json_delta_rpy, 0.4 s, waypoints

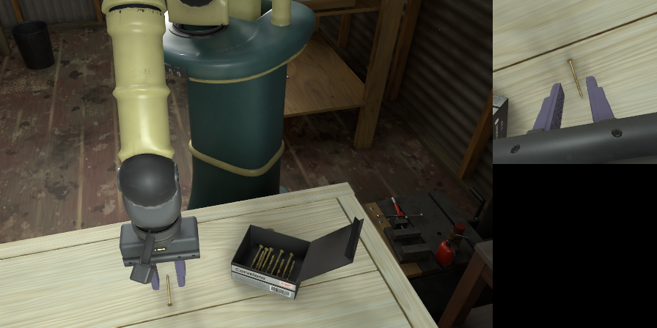R 560 277 906, -1 0 -100, 63 -78 0, 30. Camera 875 609 1520, -66 -39 -64, -51 86 0

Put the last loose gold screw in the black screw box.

{"arm": {"position": {"x": 0.8, "y": -2.6, "z": -17.0}, "rotation": {"roll": 0.2, "pitch": -0.4, "yaw": 3.1}}}
